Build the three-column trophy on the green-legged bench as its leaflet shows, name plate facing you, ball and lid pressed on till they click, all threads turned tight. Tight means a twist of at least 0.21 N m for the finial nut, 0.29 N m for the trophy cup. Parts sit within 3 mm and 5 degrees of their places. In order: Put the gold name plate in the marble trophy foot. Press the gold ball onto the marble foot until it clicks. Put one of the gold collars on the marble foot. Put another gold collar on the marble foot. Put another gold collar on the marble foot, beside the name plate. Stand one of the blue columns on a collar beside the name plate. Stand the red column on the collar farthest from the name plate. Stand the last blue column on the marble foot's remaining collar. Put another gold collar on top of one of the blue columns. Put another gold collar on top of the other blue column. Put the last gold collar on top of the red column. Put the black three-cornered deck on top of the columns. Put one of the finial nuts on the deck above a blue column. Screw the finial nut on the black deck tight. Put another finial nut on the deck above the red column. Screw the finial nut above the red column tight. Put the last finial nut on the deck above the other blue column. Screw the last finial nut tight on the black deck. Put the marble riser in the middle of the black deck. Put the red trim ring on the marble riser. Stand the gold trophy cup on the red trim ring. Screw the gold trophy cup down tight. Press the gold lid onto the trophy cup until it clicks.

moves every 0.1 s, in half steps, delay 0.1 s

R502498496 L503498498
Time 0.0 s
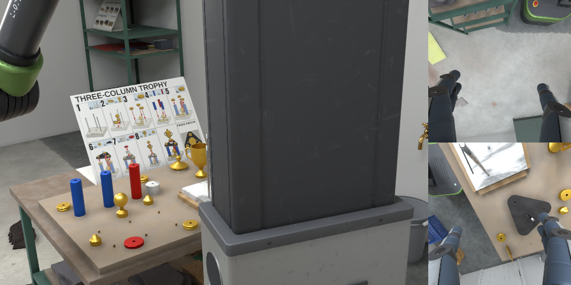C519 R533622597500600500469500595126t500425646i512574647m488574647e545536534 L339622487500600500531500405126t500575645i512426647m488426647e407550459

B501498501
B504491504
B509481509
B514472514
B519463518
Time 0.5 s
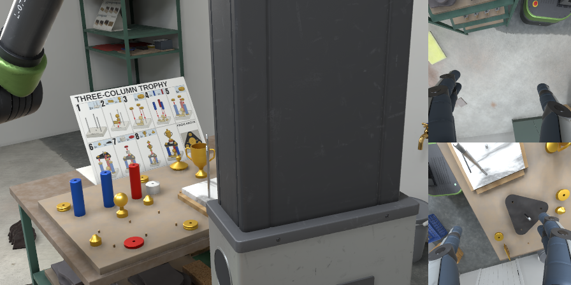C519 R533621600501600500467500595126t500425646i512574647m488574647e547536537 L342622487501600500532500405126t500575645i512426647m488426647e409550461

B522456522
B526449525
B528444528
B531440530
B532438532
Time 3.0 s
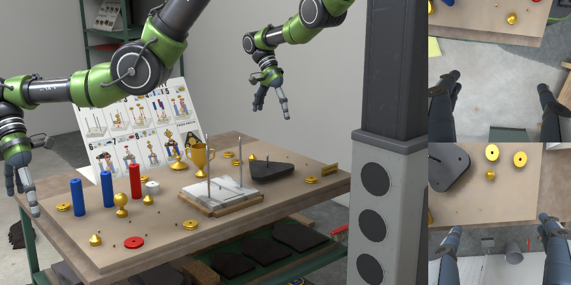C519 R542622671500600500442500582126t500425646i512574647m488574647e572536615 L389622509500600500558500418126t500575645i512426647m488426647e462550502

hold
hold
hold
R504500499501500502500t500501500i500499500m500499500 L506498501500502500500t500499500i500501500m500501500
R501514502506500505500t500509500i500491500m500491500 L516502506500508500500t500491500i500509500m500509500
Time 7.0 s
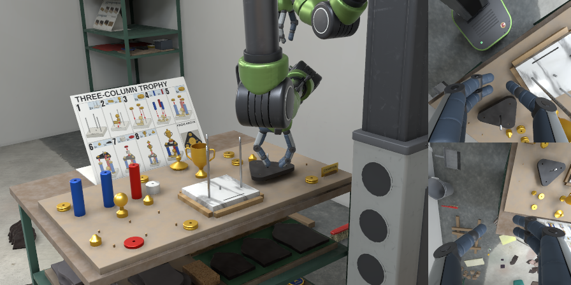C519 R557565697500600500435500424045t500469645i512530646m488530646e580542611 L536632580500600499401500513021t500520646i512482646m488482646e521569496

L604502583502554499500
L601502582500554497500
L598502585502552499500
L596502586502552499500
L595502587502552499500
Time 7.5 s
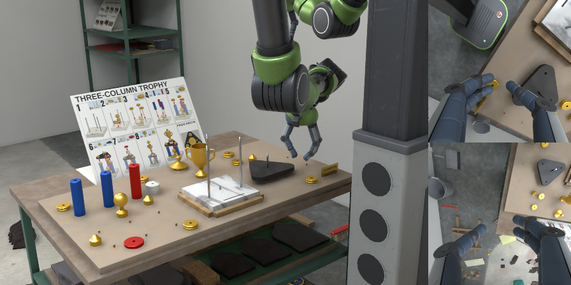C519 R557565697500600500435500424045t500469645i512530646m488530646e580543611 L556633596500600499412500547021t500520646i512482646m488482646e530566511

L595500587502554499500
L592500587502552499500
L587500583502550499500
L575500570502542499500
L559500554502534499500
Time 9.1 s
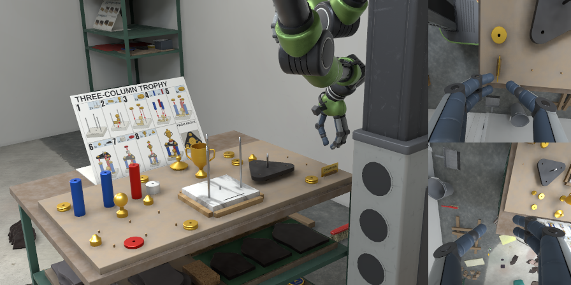C519 R557565697500600500435500424045t500469645i512530646m488530646e579543611 L581634619500600500443500582021t500520646i512482646m488482646e547552535

hold
hold
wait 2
R500502497 L500502497
R500514497e500514503 L500514497e501514504
R499534496e500534503 L500532497e501532504
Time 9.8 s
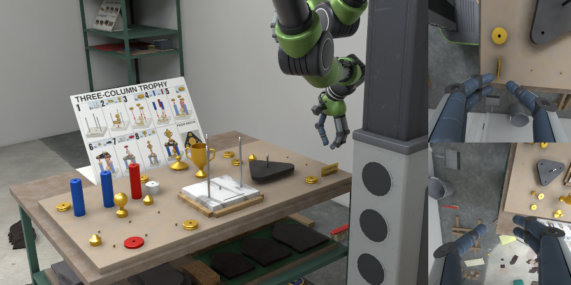C519 R557564697500600500435500424045t500469645i512530646m488530646e579543611 L580634619500600500443500582021t500520646i512482646m488482646e547552534

R499552496e501550502 L498552497e501548504
R499560496e500556500 L499560498e502552506
R500558497e501556502 L499560498e502554506
R500546497e500550503 L499546498e500554503
L499528496e500538500
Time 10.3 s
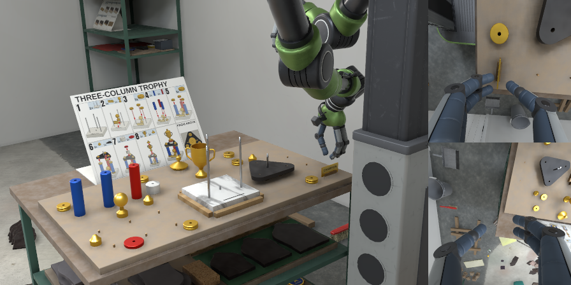C519 R557574697500600500435500424045t500469645i512530646m488530646e579551611 L580643619500600500443500582021t500520646i512482646m488482646e547560535

R499510496
hold
hold
hold
hold
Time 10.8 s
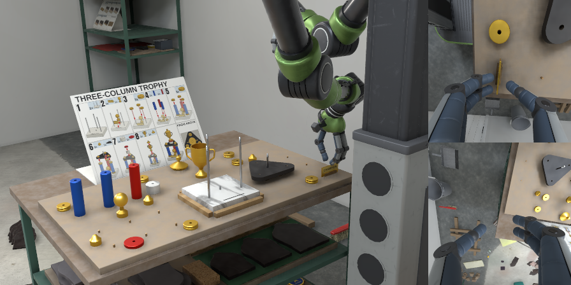C519 R557577697500600500435500424045t500469645i512530646m488530646e579556611 L580647619500600500443500582021t500520646i512482646m488482646e547565534

L499500498
L499510496
L498522494
L500530493
L498534494
L499524496
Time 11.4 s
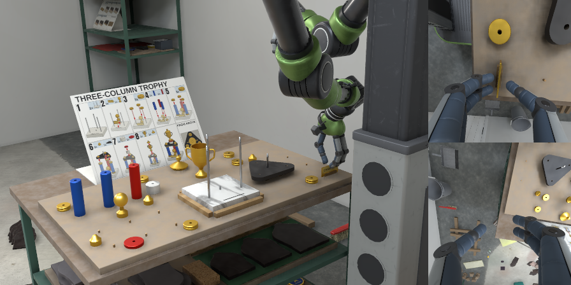C519 R557577697500600500435500424045t500469645i512530646m488530646e579556611 L580649618500600500443500582021t500520646i512482646m488482646e547564535

hold
hold
hold
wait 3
Lt500495500i500505500m500505500
hold
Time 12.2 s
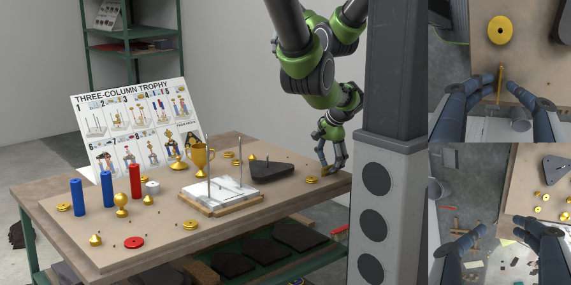C519 R557577697500600500435500424045t500469645i512530646m488530646e579556611 L580653618500600500443500582021t500520646i512482646m488482646e548563536

Lt500495500
Lt500495500i500505500m500505500
Lt500495500i500505500m500505500
Lt500495500i500505500m500505500
Lt500495500i500505500m500505500
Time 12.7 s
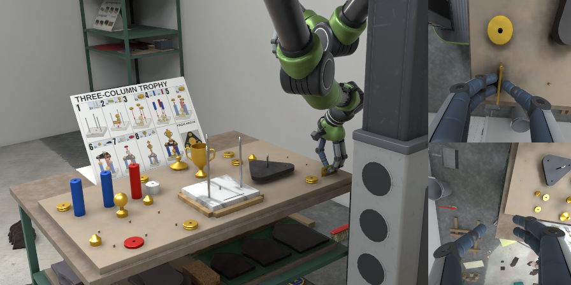C519 R557577697500600500435500424045t500469645i512530646m488530646e579556611 L580653618500600500443500582005t500511646i512490647m488490647e548563536

Lt500495500i500505500m500505500
L499490496t500499500i500501500m500501500
L499474496t500493496i500505497m500505497
L483462483t500487493i500509495m500509495
L457460457t500484491i500512494m500512494
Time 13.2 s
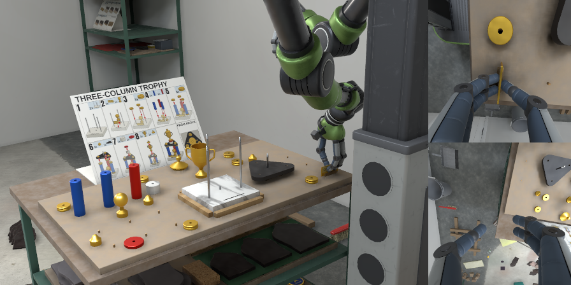C519 R557577697500600500435500424045t500469645i512530646m488530646e579556611 L580652618500600500443500582000t500509646i512492647m488492647e547564535

L425468430
L404478411t500486493
L392482401503500500500
L388484399m500512495
L385484398
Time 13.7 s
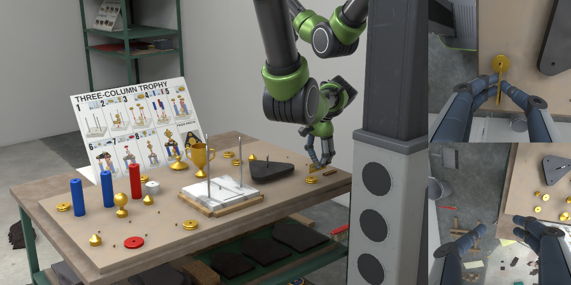C519 R556577697500600500435500424045t500469645i512530646m488530646e579556611 L565645605500600501443499582000t500507644i512492646m488492646e531578513

L386486400
L386486400
L386486400
L385486398
L386486400
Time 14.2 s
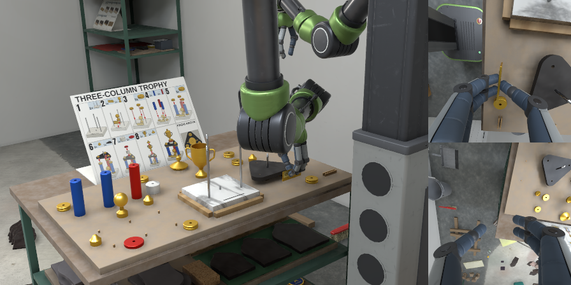C519 R557577697500600500435500424045t500469645i512530646m488530646e579556611 L545643588500600501443499582000t500507644i512492646m488492646e520582494

L383486402
L382488408
L377490426
L372492452
L385502477498500501500
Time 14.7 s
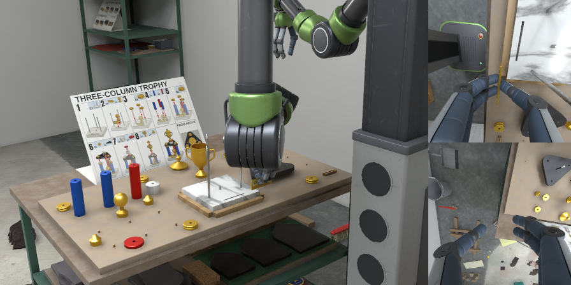C519 R556577697500600500435500424045t500469645i512530646m488530646e579556611 L522641570500600501443499582000t500507644i512492646m488492646e514581471

L411518493
L446526500498500501500
L474522501
hold
hold
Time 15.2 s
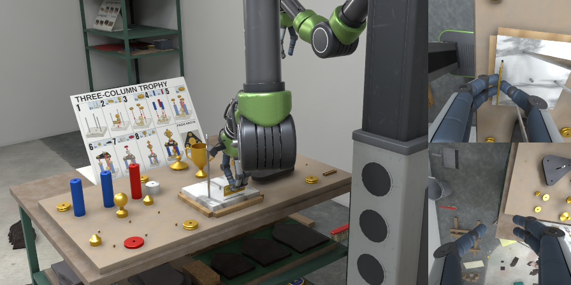C519 R556577697500600500435500424045t500469645i512530646m488530646e579556611 L506644568500600500443500582000t500507644i512492646m488492646e518580467

L499500498
hold
hold
hold
hold
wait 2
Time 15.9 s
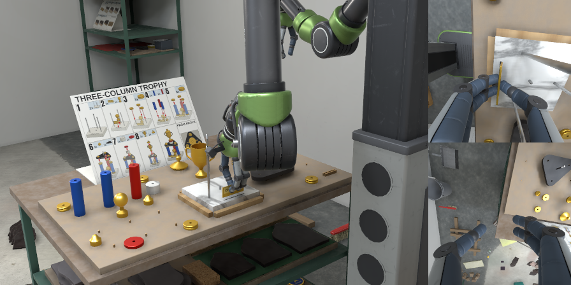C519 R556577697500600500435500424045t500469645i512530646m488530646e579556611 L505644568500600500443500582000t500507644i512492646m488492646e518580468

L503500498t500487494i500513494m500513494
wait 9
L497502500497500492500
L494506499494500482500
L494508499494500482500
L496510498
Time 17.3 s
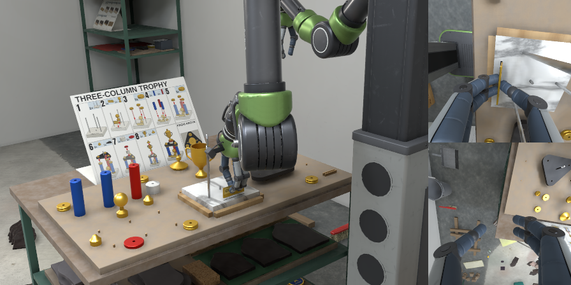C519 R556577697500600500435500424045t500469645i512530646m488530646e579556611 L505645569503600499443503582000t500507645i512493646m488493646e519580469

L502508499496500498500
L502508499496500505500
L502510499495500506500
L502512499
L502510499
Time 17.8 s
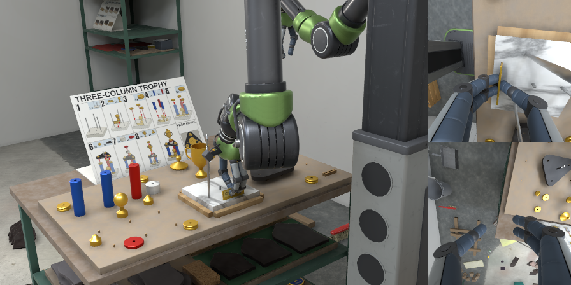C519 R556577697500600500435500424045t500469645i512530646m488530646e579556611 L505647568506600495443507582000t500507645i512493646m488493646e519581471

hold
hold
hold
L500500497t500488494i500512494m500512494
Lt500494498i500506498m500506498
Lt500501500i500499500m500499500
